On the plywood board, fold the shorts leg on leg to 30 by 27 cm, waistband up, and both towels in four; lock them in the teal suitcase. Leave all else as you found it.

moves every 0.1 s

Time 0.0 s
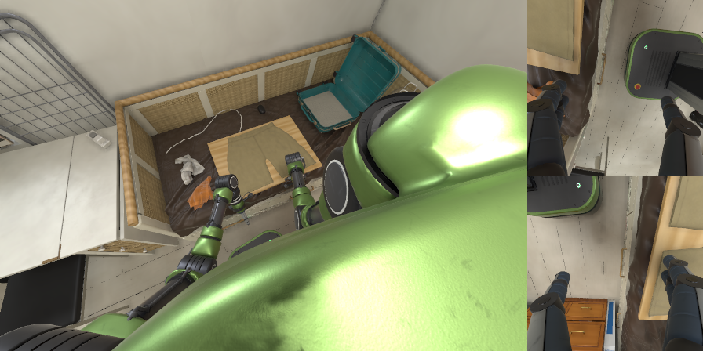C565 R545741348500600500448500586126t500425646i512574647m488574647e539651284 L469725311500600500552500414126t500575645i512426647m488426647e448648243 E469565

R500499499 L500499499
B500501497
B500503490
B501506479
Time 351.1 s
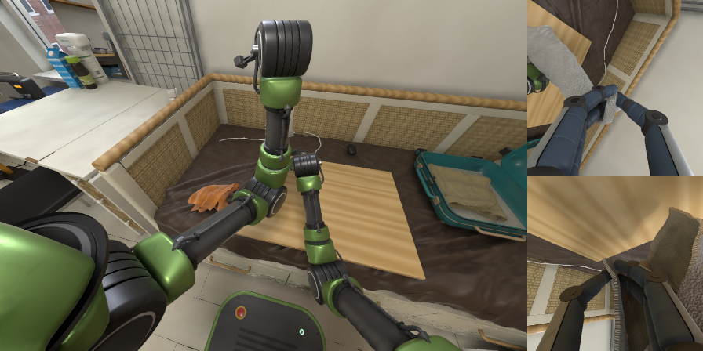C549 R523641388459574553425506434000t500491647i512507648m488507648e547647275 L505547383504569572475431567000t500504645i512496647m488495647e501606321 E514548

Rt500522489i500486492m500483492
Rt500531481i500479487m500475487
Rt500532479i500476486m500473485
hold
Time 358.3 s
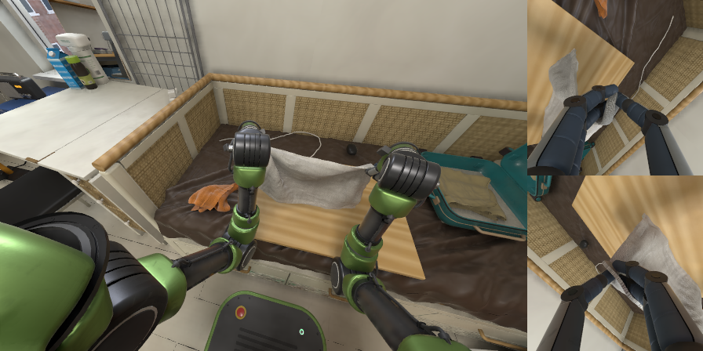C549 R587601345516582555437551442000t500494646i512505646m488506647e564646278 L494600367511582556472449581000t500504646i512496647m488495647e478645298 E514548

hold
hold
hold
hold
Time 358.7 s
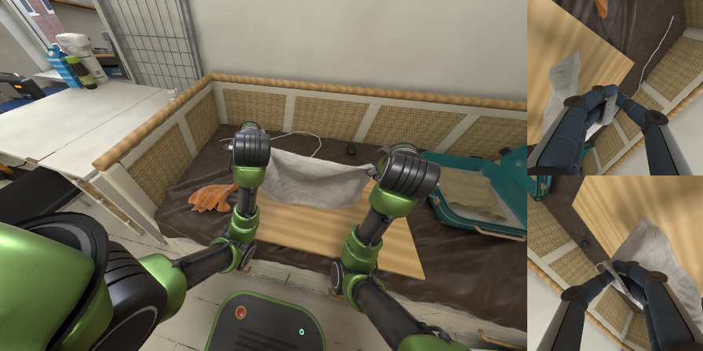C549 R587601345516582555437551442000t500494646i512505646m488506647e564646278 L494601367511582556472449581000t500504646i512496647m488495647e478645298 E514548

hold
hold
hold
hold
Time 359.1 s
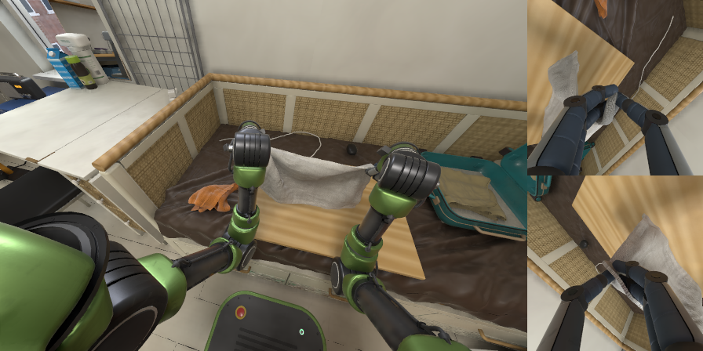C549 R587601345516582555437551442000t500494646i512505646m488506647e564646278 L494601367511582556472449581000t500504646i512496647m488495647e478645298 E514548

hold
hold
hold
hold
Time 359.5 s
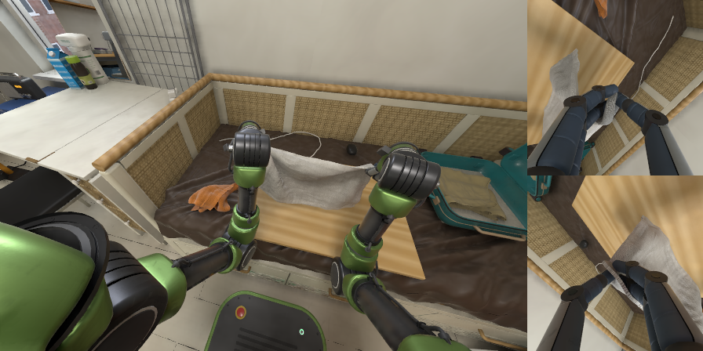C549 R587601345516582555437551442000t500494646i512505646m488506647e564646278 L494601367511582556472449581000t500504646i512496647m488495647e478645298 E514548

hold
hold
hold
hold
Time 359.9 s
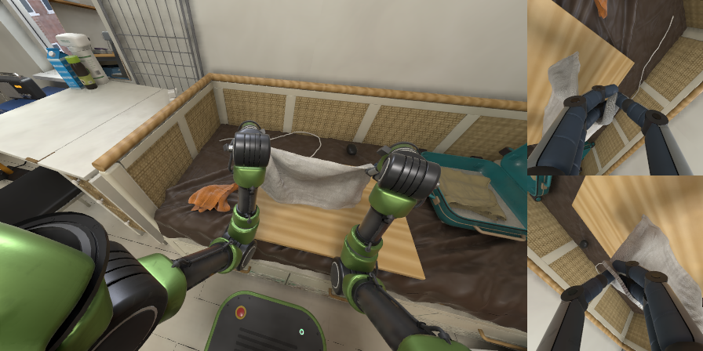C549 R587601345516582555437551442000t500494646i512505646m488506647e564646278 L494601367511582556472449581000t500504646i512496647m488495647e478645298 E514548

hold
hold
hold
hold
hold
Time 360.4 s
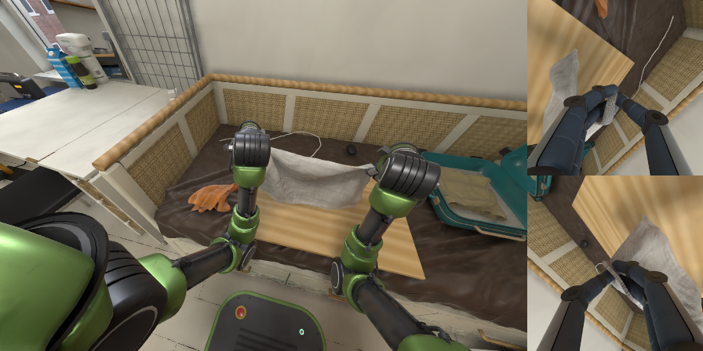C549 R587601345516582555437551442000t500494646i512505646m488506647e564646278 L494601367511582556472449581000t500504646i512496647m488495647e478645298 E514548

hold
hold
hold
hold
hold
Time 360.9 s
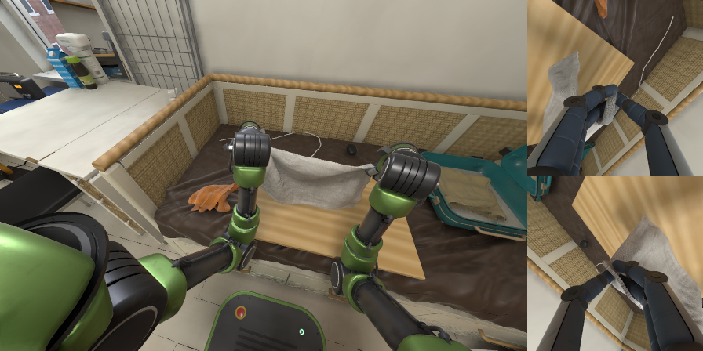C549 R587601345516582555437551442000t500494646i512505646m488506647e564646278 L494601367511582556472449581000t500504646i512496647m488495647e478645298 E514548

hold
hold
hold
hold
hold
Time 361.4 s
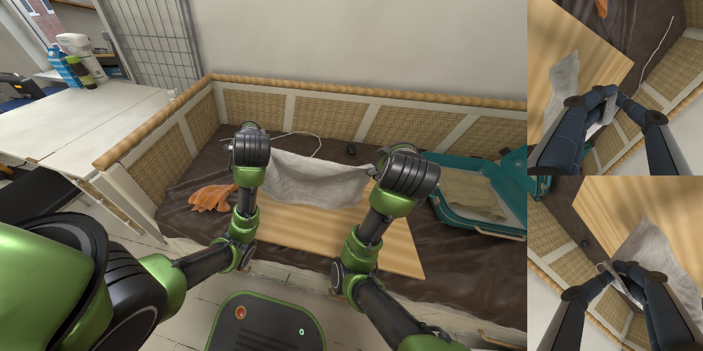C549 R587601345516582555437551442000t500494646i512505646m488506647e564646278 L494601367511582556472449581000t500504646i512496647m488495647e478645298 E514548

hold
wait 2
R500502498 L499503499
R500506497499500501500 L498507498499500500500
R500509497 L498510497
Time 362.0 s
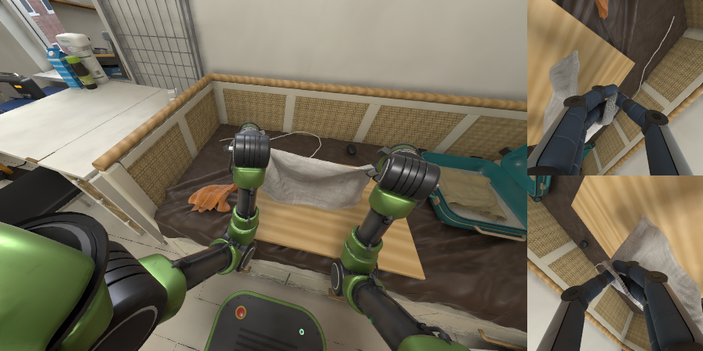C549 R587602344516582555436551442000t500494646i512505646m488506647e564647277 L494601367511583555472449581000t500504646i512496647m488495647e478645297 E514548

R500511497499499501500 L498512497498500500500
R500513497499499501500 L498513498
R500513497498499501500 L498514498498501500500
R500514497 L498515498498501500500
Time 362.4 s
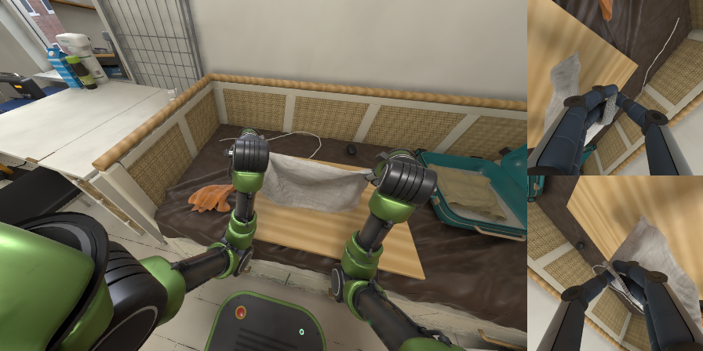C549 R587606344514583554436549441000t500494646i512505646m488506647e564649274 L493606366511584554472451582000t500504646i512496647m488495647e476648294 E514548

R500515498498500500500 L498515498498501500500
R501516498498500500500 L498516499
R501517498498500501500 L498517499498500500500
R501517499498499501500 L499518500498500500500
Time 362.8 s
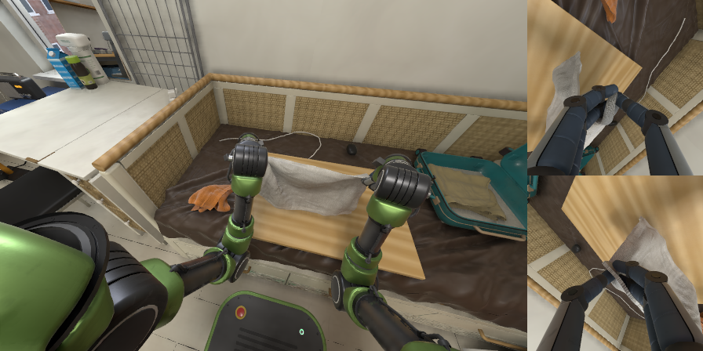C549 R588612343513585552436547439000t500494646i512505646m488506647e563651270 L493612366511585552473452584000t500504646i512496647m488495647e473650291 E514548

R500518499498499501500 L499518500497501500500
R500519501 L500519501
R501520503498499500500 L500520503
R502521508 L502521508499501501500
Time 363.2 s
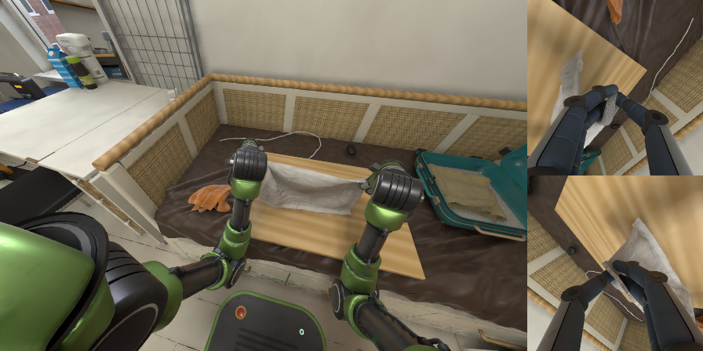C549 R588618344512586550437546438000t500494646i512505646m488506647e563653265 L493618367511586550473454585000t500504646i512496647m488495647e470653288 E514548

R504521514 L503522514
R505522522499499500500 L505522522
R507522528499499499500 L506522528499501500500
R508522533 L508523533
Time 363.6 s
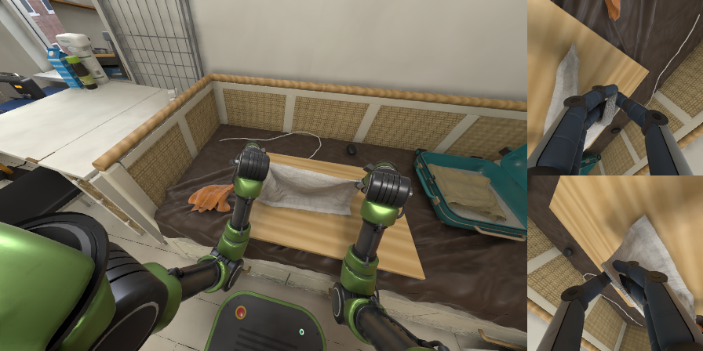C549 R590625351512586549437545436000t500494646i512505646m488506647e563654262 L495625374511587549475455586000t500504646i512496647m488495647e468654286 E514548

R509523536499499499500 L509523536499501500500
R509523537 L509524537
R509523537499499499500 L509523537500501501500
R508524536 L508523536
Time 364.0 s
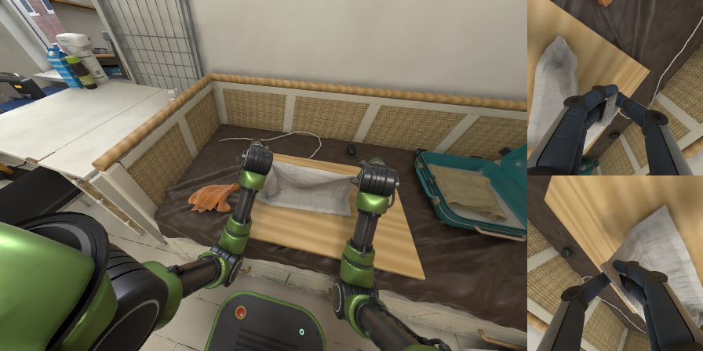C549 R593633363512587548438544435000t500494646i512505646m488506647e564653265 L498633386511587548476456586000t500504646i512496647m488495647e468653288 E514548

R508524535499500499500 L508523534500501501500
R508524534 L508524534500501501500
R508524534499499499500 L508524534
R508524534 L508524534500501501500
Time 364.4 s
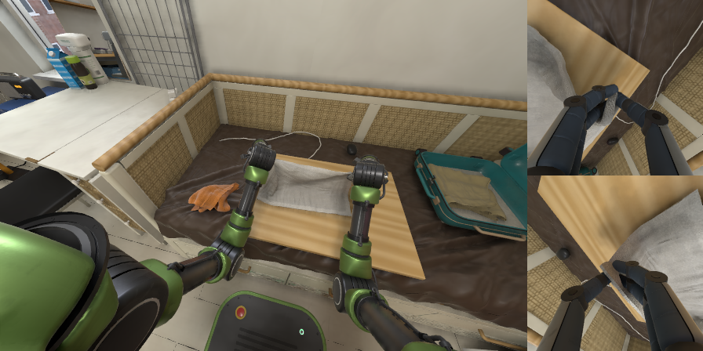C549 R595641374513588546439544434000t500494646i512505646m488506647e564652268 L500641397510588547477456587000t500504646i512496647m488495647e468651292 E514548

R508523534500499498500 L508524534
R508523533 L508523534500501501500
R508521533500499498500 L508522533
R507520532 L508520532501501501500
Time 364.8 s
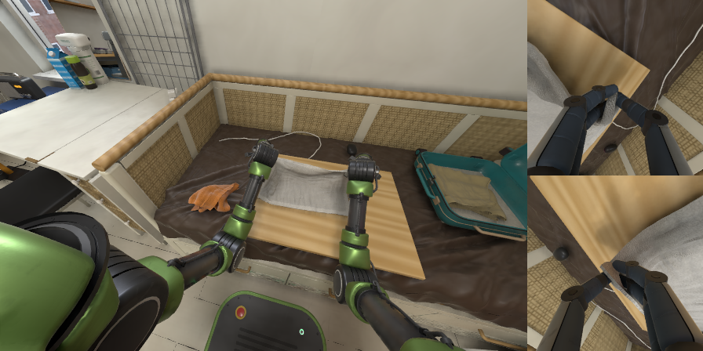C549 R598649385514588546440544433000t500494646i512505646m488505647e565649273 L503649408509588547478456587000t500504646i512496647m488495647e470648297 E514548

R507518531 L508518531501500501500
R507517530500500499500 L507517530501500502500
R507516529500500499500 L507516529
R507515527500499498500 L507515527501501501500
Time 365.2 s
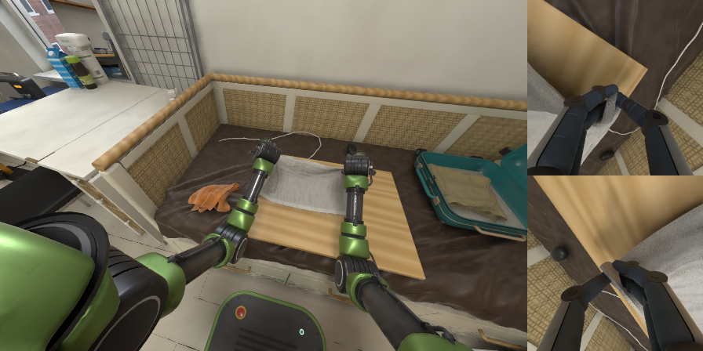C549 R600655395515588545441545433000t500494646i512505646m488505647e566646278 L505655418508588547479455587000t500504646i512496647m488495647e471645302 E514548

R506514526 L506514526501501501500
R506513525 L506513525
R506512524 L506512524
R505511523500500499500 L506511523501501501500
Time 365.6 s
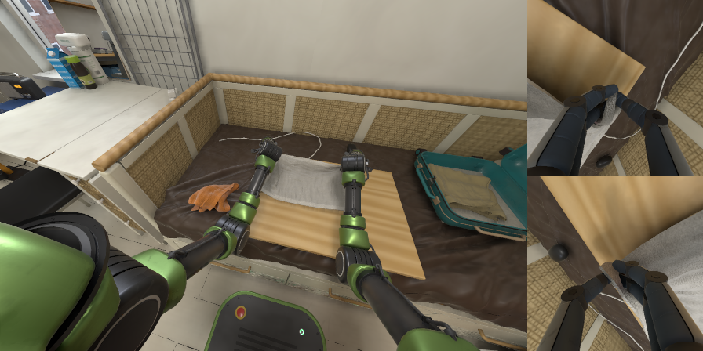C549 R602659403515588546442545432000t500494646i512505646m488505647e568642283 L507659425507588547480455587000t500504646i512496647m488495647e473641307 E514548

R505510522 L505510522
R505509521500499498500 L505510520
R504509519 L504508519500500501500
R505508518 L504508518500500501500
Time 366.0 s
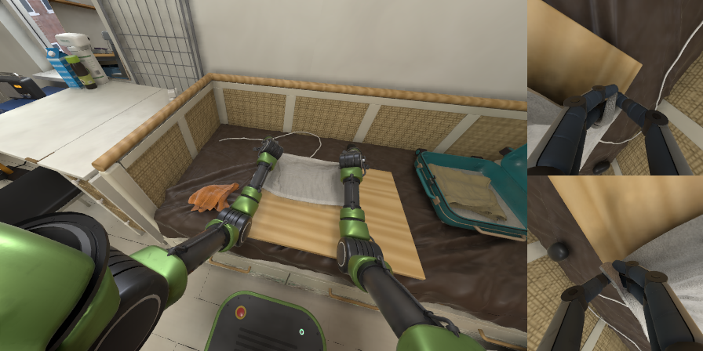C549 R604663410516588545443546432000t500494646i512505646m488505647e568637289 L509663433507588548481454587000t500504645i512496647m488495647e475636312 E514548

R504507516 L504506516
R503504511 L502504511
hold
R500499501
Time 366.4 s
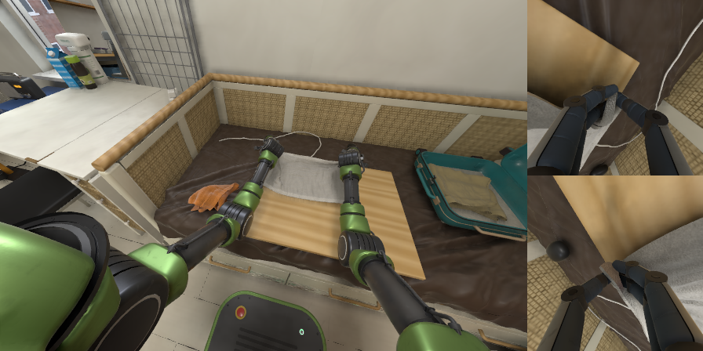C549 R605664414517588545443546432000t500494646i512505646m488505647e569634292 L510665437506588548482454587000t500504645i512496647m488495647e476632315 E514548

L500499500
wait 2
R500502500 L500501500
R500504501 L500504501
R501507502 L500507502
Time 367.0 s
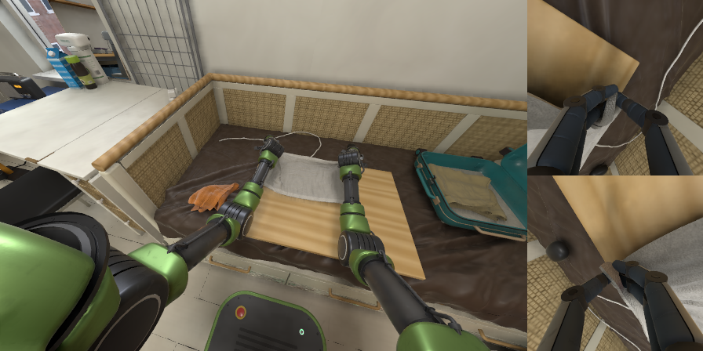C549 R605665414516588545443546432000t500494646i512505646m488505647e569633292 L510665437506588548482454587000t500504645i512496647m488495647e476632315 E514548

R501509503 L500509503
R501509503 L500509503
R501508503 L500508503
hold
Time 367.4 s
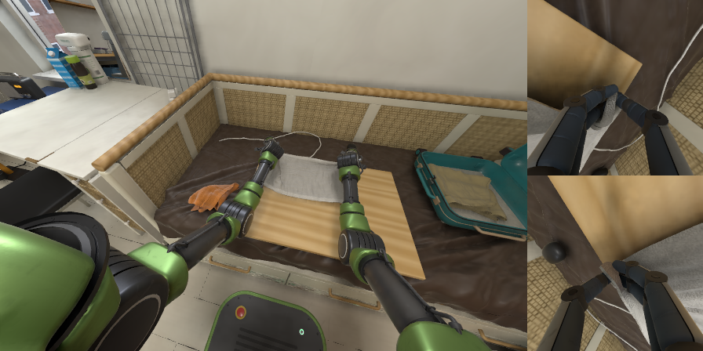C549 R605668415516588545443546432000t500494646i512505646m488505647e569633293 L510668438506588548482454587000t500504645i512496647m488495647e476631316 E514548

hold
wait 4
Rt500525484i500482490m500479488 Lt500475484i500519489m500518490
R500497499t500505494i500500497m500497496 L499497500t500495494i500501496m500501496
Rt500482499i500519500m500518499 L499496500t500517499i500486499m500481500
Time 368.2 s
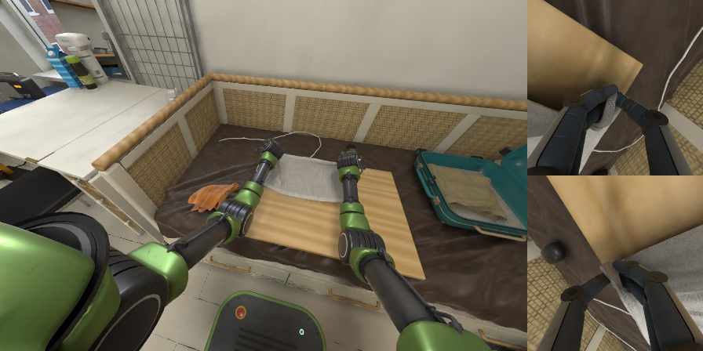C549 R605669416516588545443546432000t500494645i512505646m488506647e570632293 L510669439506588548482454587000t500504645i512495646m488494646e476631317 E514548

R500496499t500479501i500527501m500521500 L499495499t500524500i500479500m500474500
R500496500t500471501i500528501m500528500 L500496499t500531502i500471501m500473501
R499495500t500483500i500515500m500516500 L500496499t500519501i500480501m500485500
R499495500t500492500m500508500 L500496499t500508500i500490500m500495500
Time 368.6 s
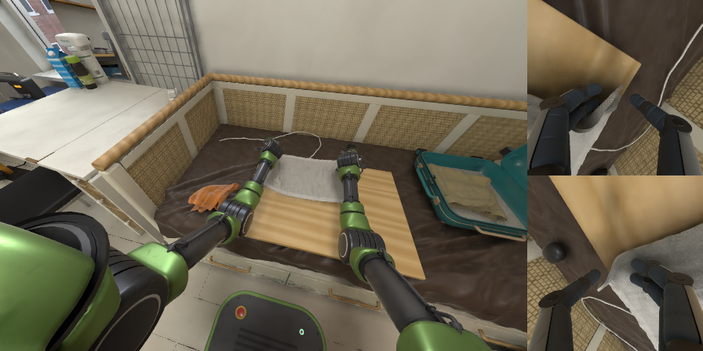C549 R605668416517588545443546432046t500468645i512532646m488531646e570632293 L510668439506588548482454587046t500532645i512470647m488468646e476631317 E514548

R499495499 L500496499i500498500
Ri500499500 L499496499t500499500
R500496499 L499496499
R500496499 L499496499
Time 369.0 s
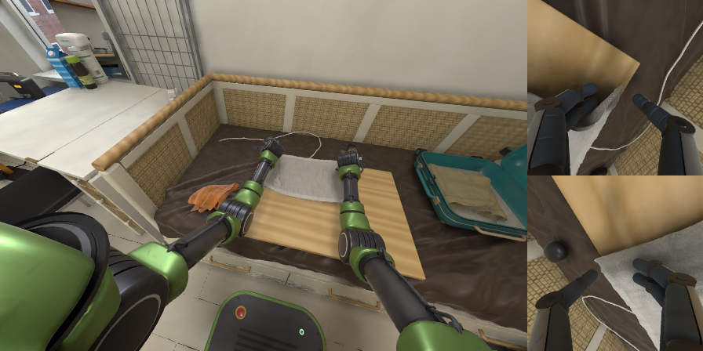C549 R605667416517588545443546432048t500467645i512532646m488532647e570632293 L510667439506588548482454587049t500533645i512468646m488468646e476631317 E514548

R500495499 L500496499
R500495499 L500495499
R500496499 L500495499
R500496499 L500495500
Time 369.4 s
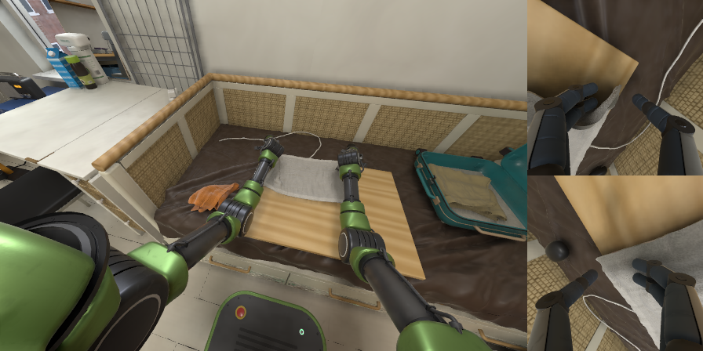C549 R605666416517588545443546432048t500467645i512532646m488532647e570632293 L510666439506588548482454587048t500533645i512468646m488468646e476631317 E514548

R500496499 L500496500
hold
L499498499
hold
